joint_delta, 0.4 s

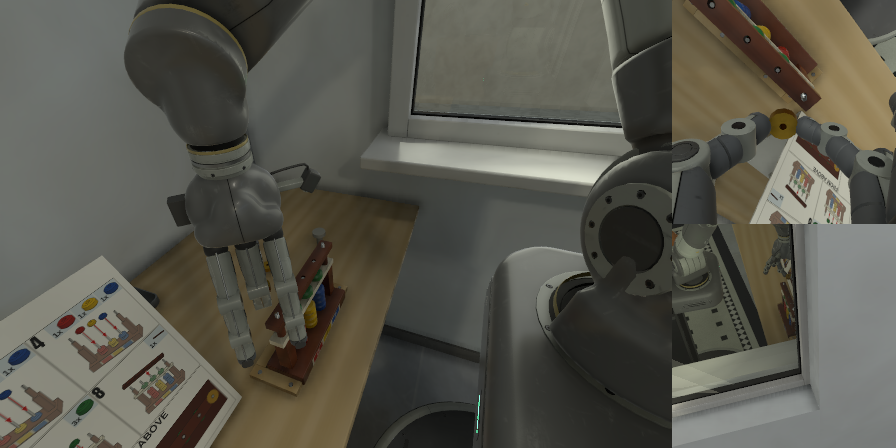R joints 66 37 81 130 -65 63 -106, 448 17 206, 0 -1 -100, -71 71 -1, 21, tips 0 -24 176, 30 99 175, 0 20 178, -30 99 175. Torso joints 720. Base. Camera 216 230 511, 36 -72 -59, -91 -42 -5

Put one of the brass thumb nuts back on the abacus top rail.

R478531509525462500393485t500507498i500500500m500489496r500500500 B500500500
